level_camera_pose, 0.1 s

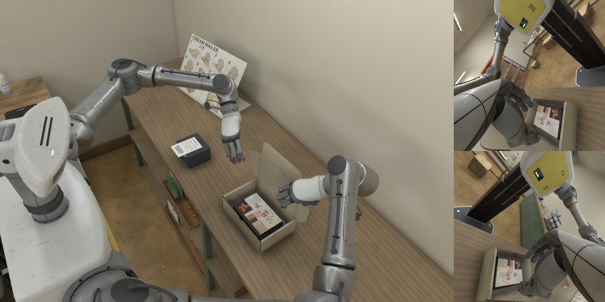R 203 820 600, -8 92 38, -100 -9 0, 47, tips 13 19 134, 25 82 135, 6 82 135, -11 83 131. L 30 831 825, 33 93 -17, 13 14 98, 46, tips 14 -20 134, 25 -82 136, 7 -82 135, -11 -83 132. Base. Camera 1056, 0 70 71, 100 1 0
R551705400492592538400491500047t500500500i500500500m500500500r500500500 L508708456533593483513514598046t500500500i500500500m500500500r500500500 B500500500

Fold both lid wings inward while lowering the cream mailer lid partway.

Rm500499500 L512706457531593479533510594047t500501500m500499500
